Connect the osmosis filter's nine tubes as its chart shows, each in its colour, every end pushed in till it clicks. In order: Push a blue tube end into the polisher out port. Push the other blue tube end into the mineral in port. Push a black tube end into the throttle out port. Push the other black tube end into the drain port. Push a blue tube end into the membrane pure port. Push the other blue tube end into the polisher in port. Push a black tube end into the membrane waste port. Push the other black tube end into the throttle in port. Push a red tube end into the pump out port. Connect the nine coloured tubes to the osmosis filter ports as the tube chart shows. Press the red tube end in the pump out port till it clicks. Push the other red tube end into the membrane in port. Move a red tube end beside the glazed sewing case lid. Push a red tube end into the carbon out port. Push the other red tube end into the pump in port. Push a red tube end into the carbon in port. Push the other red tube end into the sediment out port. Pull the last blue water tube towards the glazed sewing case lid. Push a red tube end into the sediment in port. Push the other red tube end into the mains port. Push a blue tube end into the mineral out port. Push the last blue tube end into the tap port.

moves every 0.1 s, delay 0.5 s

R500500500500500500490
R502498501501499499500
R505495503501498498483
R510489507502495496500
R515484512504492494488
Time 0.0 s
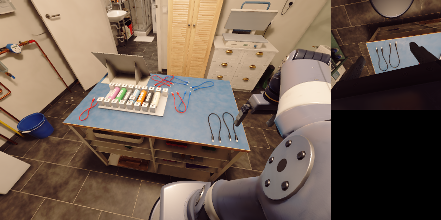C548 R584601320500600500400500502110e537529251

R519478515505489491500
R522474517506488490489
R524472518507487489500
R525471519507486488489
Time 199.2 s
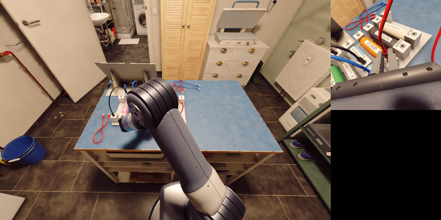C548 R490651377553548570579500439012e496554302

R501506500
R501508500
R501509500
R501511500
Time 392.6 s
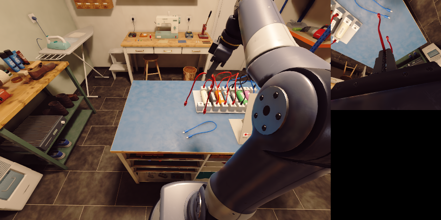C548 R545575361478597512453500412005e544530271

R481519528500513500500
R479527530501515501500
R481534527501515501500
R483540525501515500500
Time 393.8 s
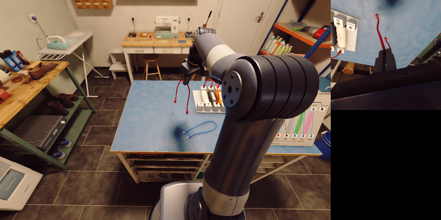C548 R527604387486597521419500442005e541534289

R464520529500514500500
R465522528500514500500
R467526526501514501500
R469530524501514501500
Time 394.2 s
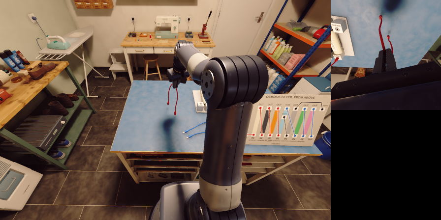C548 R514617398491597523408501461005e536540301

R471534523501514500500
R474536521501514500500
R478539517501514500500
R481542515501513501500
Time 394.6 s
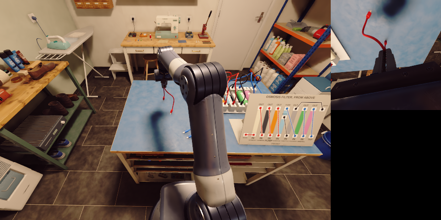C548 R498627410496597524402501481005e526550315

R485543512501511501500
R488541509500509500500
R491538506500506500500
R494535505500504500500
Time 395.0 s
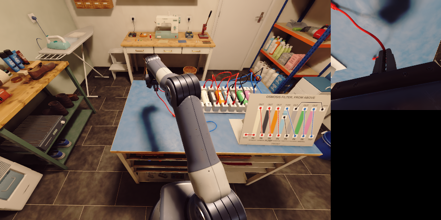C548 R486643420501597525400501503005e517566327

R497528503501503501500
R499521501
R500513500
R500508500500500500500
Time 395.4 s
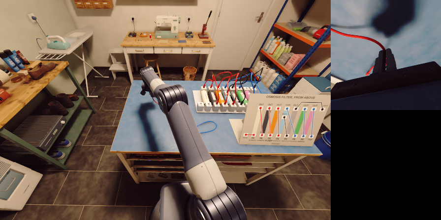C548 R479662425505597525402501519005e510582335

hold
hold
hold
R501499499
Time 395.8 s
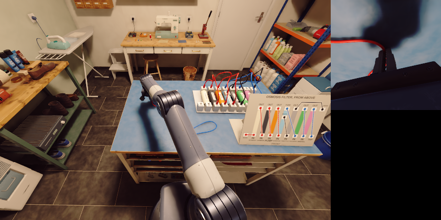C548 R477674427506597525403500522005e508591338

hold
R502498498
hold
hold
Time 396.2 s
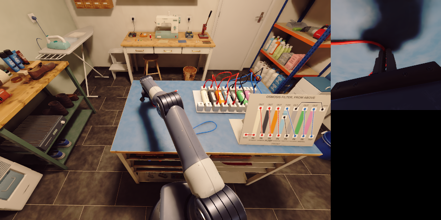C548 R477675427506597525403500522005e508593338

hold
R500499499500500500520
R500497499
R501492499500501500500
R501485499
R501475499
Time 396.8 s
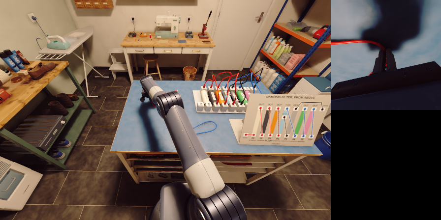C548 R477675427506597525403500522005e508592338

R501467499
R501462499
R501463499
R501472499
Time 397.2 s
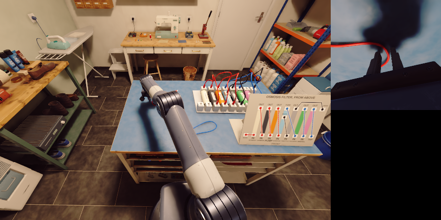C548 R477673427506597525403500523025e508592338

R501482499
R501491498
hold
hold
